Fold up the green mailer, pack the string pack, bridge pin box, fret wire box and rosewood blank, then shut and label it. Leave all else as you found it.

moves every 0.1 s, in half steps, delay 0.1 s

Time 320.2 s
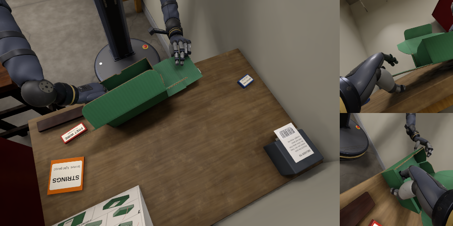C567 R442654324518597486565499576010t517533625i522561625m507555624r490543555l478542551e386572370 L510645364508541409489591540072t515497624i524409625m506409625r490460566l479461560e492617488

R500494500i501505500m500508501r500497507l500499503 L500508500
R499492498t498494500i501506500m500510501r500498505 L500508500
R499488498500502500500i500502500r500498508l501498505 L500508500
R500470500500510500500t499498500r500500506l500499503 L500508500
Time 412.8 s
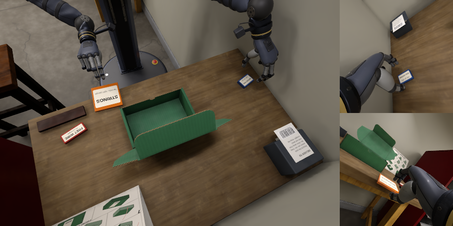C567 R437654354522566428520425437038t515520624i523573625m506573625r490540565l479539560e352605431 L583642357500600499437500577066t515494624i524413626m507413625r490460566l479461559e532611445

R502524499473500492500
R504522495478500493500
R502520489481500494500
R504518488484500494500
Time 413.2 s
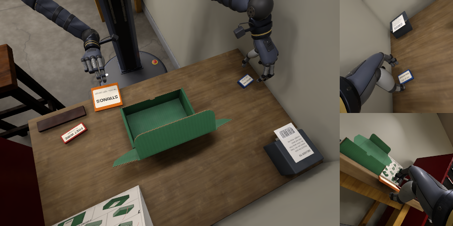C567 R437658354526549417515413453040t515519624i523574625m506574625r490540566l479539560e358609426 L583642356500600499437501577066t515494624i524413626m507413625r490460566l479461559e532611445

R503510491
hold
hold
hold
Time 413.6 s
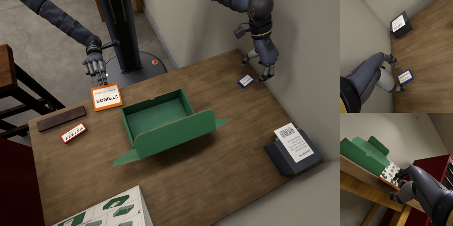C567 R438660352527544414513410458040t515519624i523574625m506574625r490540566l479539560e362611423 L583642356500600499437500577066t515494624i524413626m507413625r490460566l479461559e532611445

R503500486
R507502471
R509502467
R507500471
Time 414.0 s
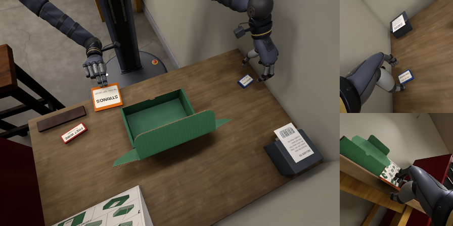C567 R439660348527544414513410458040t515519624i523574625m506574625r490540566l479539560e363612422 L583642356500600499437501577066t515494624i524413626m507413625r490460566l479461559e532611445

R504500478
R501500484
R502500492
hold
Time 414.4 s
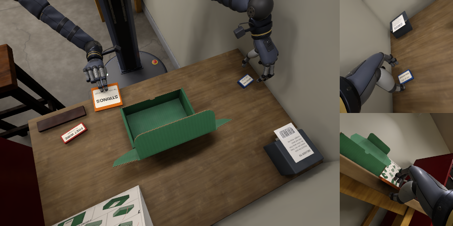C567 R440660344527544414513410458040t515519624i523574625m506574625r490540566l479539560e364612419 L583642356500600499437501577066t515494624i524413626m507413625r490460566l479461559e532611445

hold
Rt500505500i500497500m500496500
Ri500496500m500495500
Rt500505500i500496500m500495500
Rt500504500i500496500m500495500
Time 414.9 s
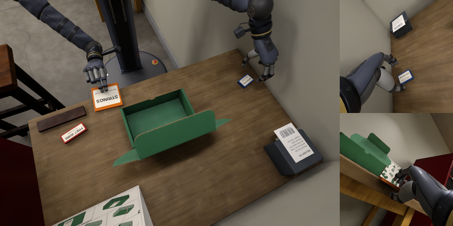C567 R440660344527544414513410458034t515523624i523572625m506571625r490540566l479539560e365613419 L583642356500600499437500577066t515494624i524413626m507413625r490460566l479461559e532611445

Rt500504500i500496500m500495500
Rt500504500i500496500m500495500
Rt500504500i500496500m500495500
Rt500504500i500496500m500495500
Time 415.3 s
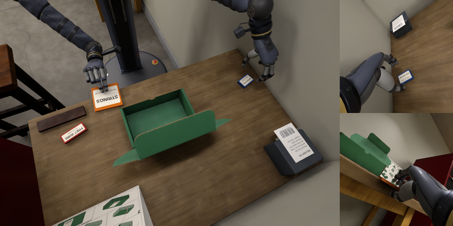C567 R440660344527544414513410458024t515527624i523567625m506565625r490540566l479539560e364613419 L583642356500600499437500577066t515494624i524413626m507413625r490460566l479461559e532611445

Rt500504500i500496500m500495500
Rt500504500i500496500m500495500
Rt500505500i500496500m500495500
Rt500505500i500496500m500500499
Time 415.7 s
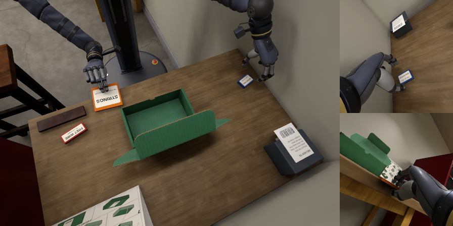C567 R440660344527544414513410458014t515532624i523562625m506560626r490540566l479539560e364612419 L583642356500600499437500577066t515494624i524413626m507413625r490460566l479461559e532611445

Rt500505500i500496500
Rt499500500i500496500
Rt500504498i500499499m500496499
Rt501512496i499495498m500493498r500500497l500500498
